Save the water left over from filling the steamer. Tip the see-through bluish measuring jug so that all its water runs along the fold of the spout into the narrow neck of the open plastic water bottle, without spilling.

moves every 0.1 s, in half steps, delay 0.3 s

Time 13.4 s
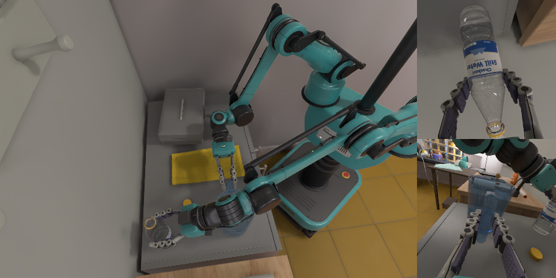C554 R508689335512521403401500488022e557601422 L449684295411545492510500400062e602636345

R503482501509500501500 L504476499
R503470503516500503500 L504462501
R505458507520502504500 L507450502
R506444517525502504500 L508444506
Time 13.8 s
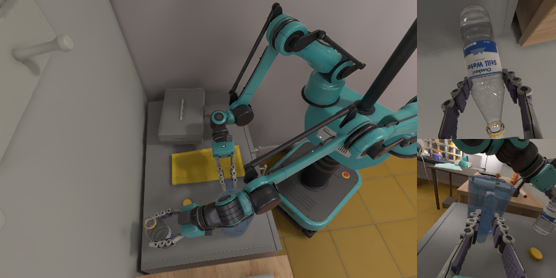C554 R508688335512523403401500488022e558600422 L449683295411545492510500400062e602635345

R506432530529502505500 L512440509
R506422553533504503500 L519444517
R504418573533506503500 L525450523
R505420587531506504500 L531462529
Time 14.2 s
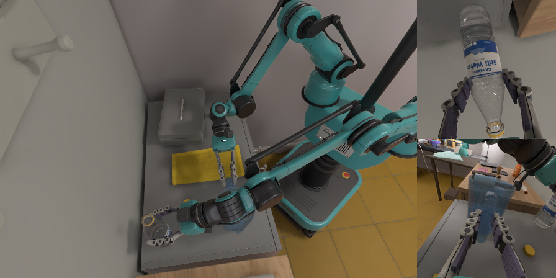C554 R508679339511541409401500488022e568588426 L450673296411545492510500400062e603629346

R506426595529506503500 L535470534
R507434599524504502500 L540480541
R506438604520504504500 L544484546
R505442606516504503500 L551490554
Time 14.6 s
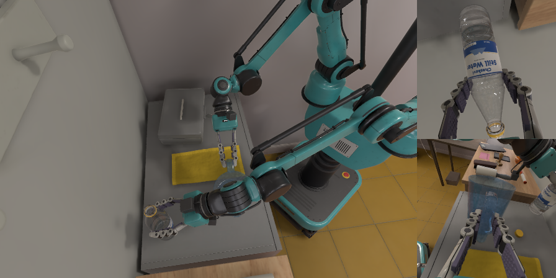C554 R508665354507559420400500492022e585575435 L455667301411545491510500400062e607617349

R506444608513504502500 L556494559
R506448608511504500500 L563498565
R506450608506504500500 L567502570
R504452609503506501500 L573506576
